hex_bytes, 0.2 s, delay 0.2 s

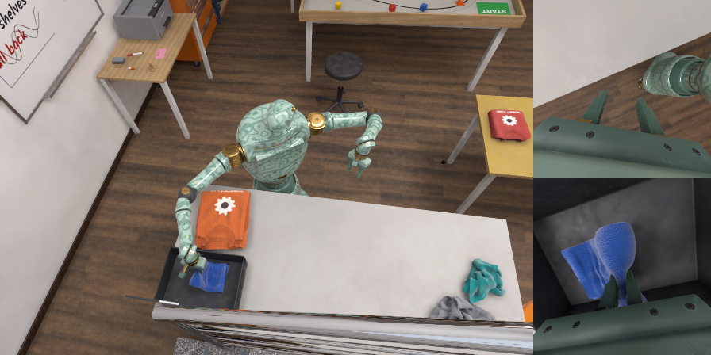R -483 1651 509, 1 99 -11, -98 3 20, 13. L 319 1545 974, -18 97 -17, -69 0 72, 50. Base. Camera 1766, -8 85 53, 100 9 0

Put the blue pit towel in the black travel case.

7EF8B58D281F7EF80BEDE8008008008008008008AF800800800
